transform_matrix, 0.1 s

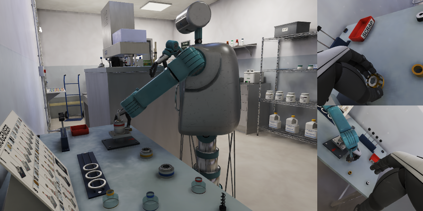R 332 -228 348, 0 0 -100, 70 71 0, 96, tips 15 -12 123, 21 106 124, 4 106 125. L 494 23 47, 0 -1 -100, -97 -24 0, 31, tips 16 -24 124, 24 -70 125, 6 -70 125. Base. Camera -109 1109 393, 32 -93 -18, -95 -32 -3
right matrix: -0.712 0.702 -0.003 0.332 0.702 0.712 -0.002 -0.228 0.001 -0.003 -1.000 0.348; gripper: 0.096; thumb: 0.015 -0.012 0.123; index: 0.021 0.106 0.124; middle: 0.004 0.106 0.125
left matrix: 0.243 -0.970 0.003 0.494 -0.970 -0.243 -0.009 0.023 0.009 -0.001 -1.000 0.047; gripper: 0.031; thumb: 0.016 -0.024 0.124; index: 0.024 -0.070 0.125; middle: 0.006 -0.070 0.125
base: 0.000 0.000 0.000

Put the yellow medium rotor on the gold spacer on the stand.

right matrix: -0.712 0.702 -0.003 0.332 0.702 0.712 -0.002 -0.228 0.001 -0.004 -1.000 0.348
left matrix: 0.142 -0.990 0.001 0.488 -0.990 -0.142 0.000 0.040 0.000 -0.001 -1.000 0.108; gripper: 0.016; thumb: 0.016 -0.036 0.121; index: 0.023 -0.062 0.123; middle: 0.006 -0.062 0.123
